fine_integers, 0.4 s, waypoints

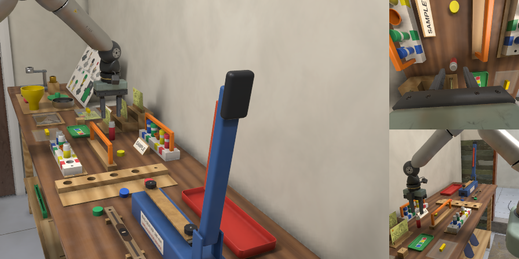R 592 117 99, 0 0 -100, -100 0 0, 44. Base. Camera 191 -1245 537, 45 83 -33, 88 -47 5
59153,11673,9880,-22168,22246,16,4379,0,0,0

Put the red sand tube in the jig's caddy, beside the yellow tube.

59282,11629,4785,-22162,22225,-9,4379,7,-5,0
